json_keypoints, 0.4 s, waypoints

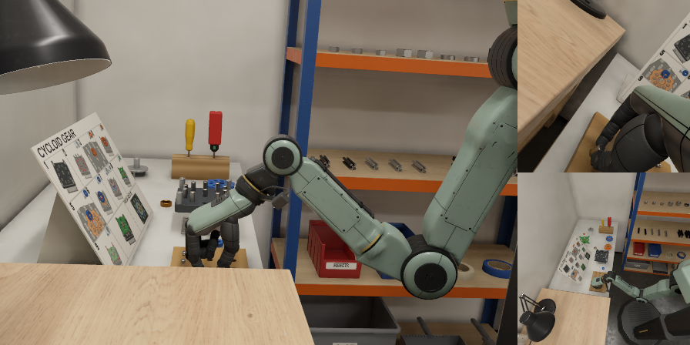R 249 495 43, 0 0 -100, 22 98 0, 0, tips 19 42 148, 22 68 150, 8 52 86, -13 49 76. Base. Camera -629 715 487, 91 -31 -26, -31 -95 7
{"arm": {"points": [249.9, 495.6, 163.0, 247.2, 485.6, 43.1, 251.6, 505.1, 43.0], "thumb": [19.3, 42.0, 148.3], "index": [21.7, 67.6, 150.1], "middle": [8.2, 51.8, 86.0], "ring": [-13.4, 48.8, 76.1]}, "base": [0.0, 0.0, 0.000]}

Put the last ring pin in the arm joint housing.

{"arm": {"points": [263.9, 492.3, 188.6, 261.0, 482.3, 68.6, 265.9, 502.2, 68.6], "thumb": [20.4, 54.8, 144.6], "index": [23.8, 55.3, 146.2], "middle": [8.3, 52.2, 79.3], "ring": [-13.4, 48.8, 71.5]}, "base": [-0.2, 0.0, 0.000]}
